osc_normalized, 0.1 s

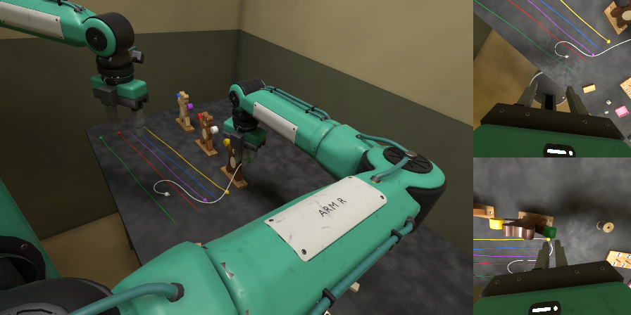R 652 -191 135, 7 -1 -100, -25 -97 -1, 12. L 497 61 250, 0 -1 -100, -1 -100 1, 60. Camera 81 -345 596, 76 23 -61, 35 -93 10

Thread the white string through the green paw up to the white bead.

[0.000, 0.000, 0.000, 0.000, 0.000, 0.000, 0.78, 0.000, 0.000, 0.000, 0.000, 0.000, 0.000, -0.09]
